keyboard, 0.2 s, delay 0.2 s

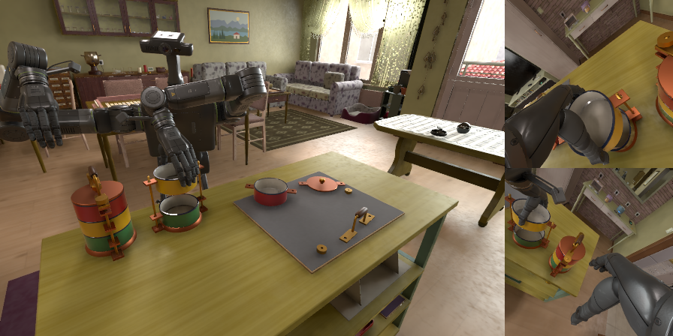R -539 233 678, 0 100 0, 56 0 -83, 96, tips 15 -12 123, 21 106 124, 4 106 125, -13 107 122, -28 104 102. L -223 347 670, 1 100 0, -66 0 75, 96, tips 17 21 118, 21 -110 121, 4 -108 124, -12 -105 122, -28 -104 102. Base. Camera 508, 1 43 90, 100 -1 0

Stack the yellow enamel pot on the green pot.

L> f22 w1
